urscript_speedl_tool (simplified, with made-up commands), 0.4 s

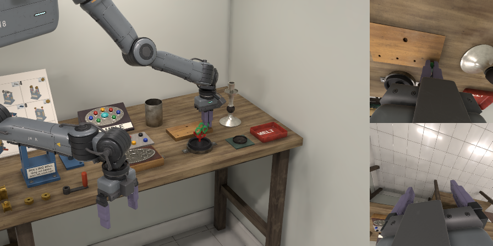R -178 844 1122, 0 100 0, -61 0 -79, 94. L 85 974 1888, 0 100 0, 90 0 44, 8. Base. Camera 1009, 0 46 89, 100 1 0

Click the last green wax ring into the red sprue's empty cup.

right: speedl(in_tool([0.000, 0.000, 0.000, 0.00, 0.00, 0.00]), a=5)
right: rq_move(0)
left: speedl(in_tool([-0.003, -0.004, -0.110, 0.00, 0.00, 0.75]), a=5)
left: rq_move(255)
set_base([0.000, 0.000, 0.000])
